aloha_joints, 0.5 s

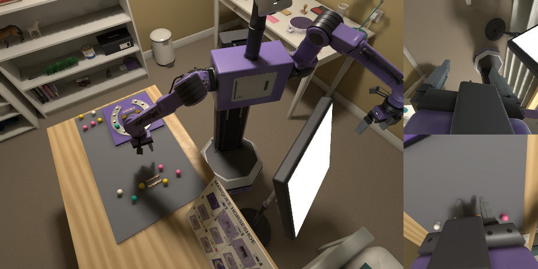R joints 131 6 -66 127 80 -54 71, 219 -544 101, 0 0 -100, -16 99 0, 41. L joints 160 -16 -37 105 50 -81 -19, 438 390 306, 0 0 -100, 0 -100 0, 94. Torso joints 738. Base. Camera 834 -356 1060, -56 8 -83, 19 98 -3
[2.786, -0.276, -0.639, 1.838, 0.864, -1.421, -0.328, 1.00, 2.280, 0.102, -1.146, 2.211, 1.404, -0.951, 1.245, 0.44, 0.738, 0.000, 0.000, 0.000]

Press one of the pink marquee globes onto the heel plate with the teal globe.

[2.788, -0.276, -0.639, 1.839, 0.865, -1.423, -0.328, 1.00, 2.219, -0.034, -0.915, 2.204, 1.497, -0.870, 1.511, 0.44, 0.738, 0.000, 0.000, 0.000]
